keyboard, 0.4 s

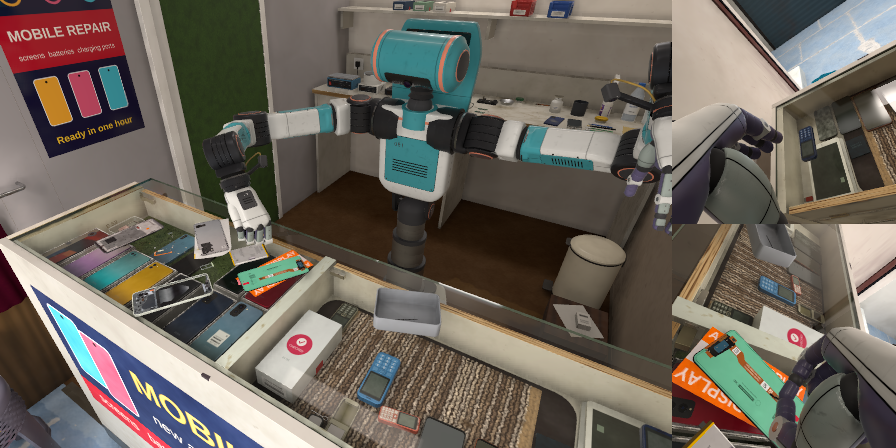R -180 526 733, -8 99 10, 60 12 -79, 0, tips 17 43 103, 20 51 102, 7 33 71, -8 29 65, -18 31 58. L 489 308 529, 0 100 0, 20 0 98, 93, tips 15 10 122, 21 -103 119, 4 -105 123, -13 -106 119, -28 -102 98. Camera 1550, 0 54 84, 100 0 0

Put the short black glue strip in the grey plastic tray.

R> d82 s42 k1 q11 l1
